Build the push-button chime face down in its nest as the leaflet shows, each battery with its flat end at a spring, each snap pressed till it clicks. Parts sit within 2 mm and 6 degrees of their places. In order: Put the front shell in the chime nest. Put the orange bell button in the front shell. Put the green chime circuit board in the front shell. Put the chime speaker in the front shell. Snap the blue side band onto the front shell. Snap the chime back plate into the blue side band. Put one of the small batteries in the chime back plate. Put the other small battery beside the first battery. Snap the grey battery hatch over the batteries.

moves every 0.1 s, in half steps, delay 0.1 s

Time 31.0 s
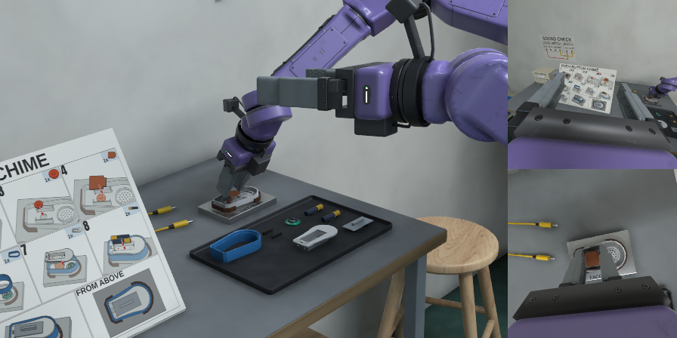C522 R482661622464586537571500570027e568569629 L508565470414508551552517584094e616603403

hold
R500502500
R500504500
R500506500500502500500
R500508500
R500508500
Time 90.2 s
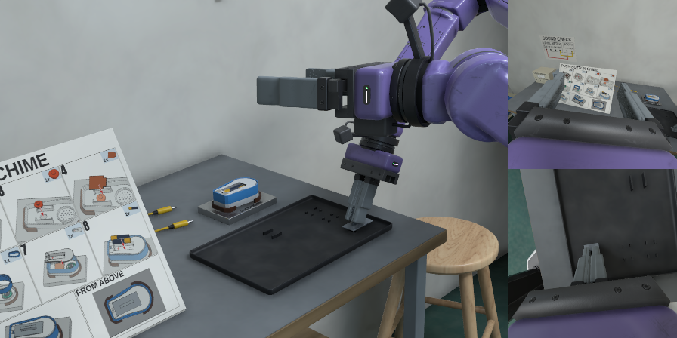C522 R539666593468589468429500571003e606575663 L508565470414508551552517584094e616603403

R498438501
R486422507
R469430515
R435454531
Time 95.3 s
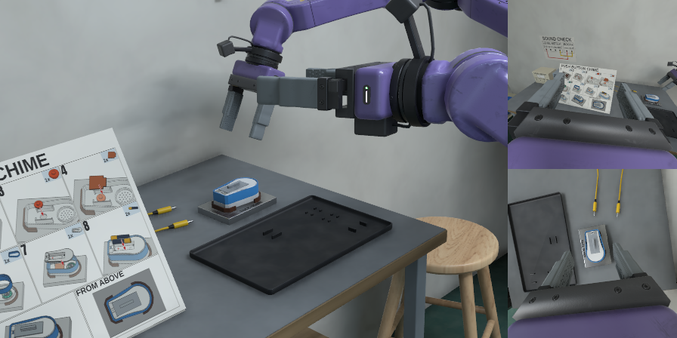C522 R490632627468589468429500570070e590570654 L508565470414508551552517584094e616603403

R508488507
R504496503
hold
hold
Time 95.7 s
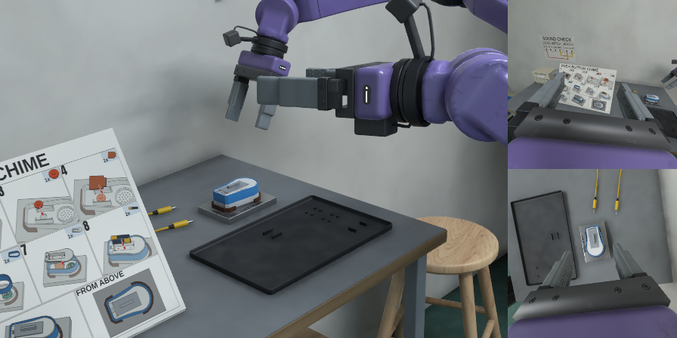C522 R491630629468589467429500570070e592569655 L508565470414508551552517584094e616603403

hold
hold
hold
hold
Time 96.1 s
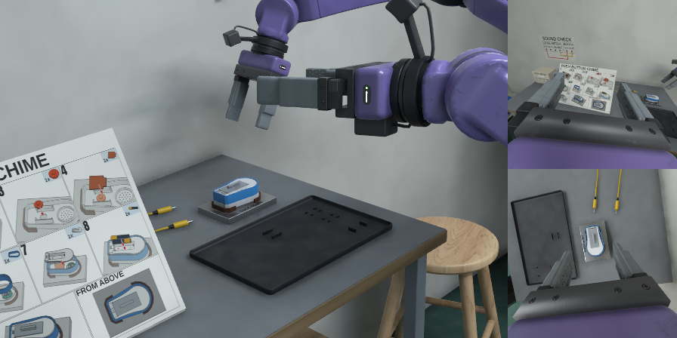C522 R491630629468589467429500570070e592569655 L508565470414508551552517584094e616603403

hold
hold
hold
hold
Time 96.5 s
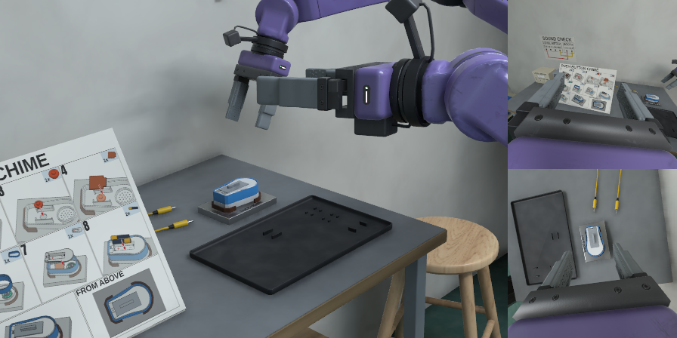C522 R491630629468589467429500570070e592569655 L508565470414508551552517584094e616603403

done
